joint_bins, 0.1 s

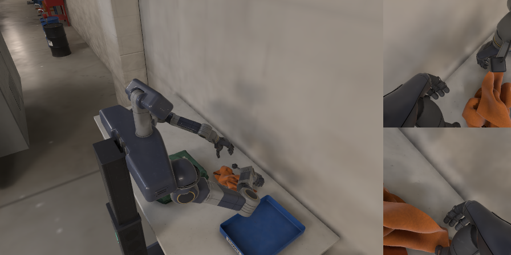R joints 18 60 -97 53 42 -37 44, 632 -68 25, 0 0 -100, 97 25 0, 46, tips 15 16 125, 21 77 126, 4 78 125, -13 77 122, -27 79 110. L joints 42 72 -98 97 38 -58 56, 551 116 178, 7 -1 -100, -97 21 -7, 61, tips 15 -9 124, 21 -85 125, 5 -85 125, -12 -86 122, -28 -88 109. Torso joints 668. Base. Camera -221 -783 1231, 42 69 -59, 85 -52 -1

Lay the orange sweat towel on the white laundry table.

129 128 128 129 127 128 128 101 128 129 128 128 127 128 128 127 128 128 127 128 128 127 128 128 128 128 128 128 128 128 164 128 128 128 128 128 128 128 128 128 128 128 128 128 128 128 128 128 128 128
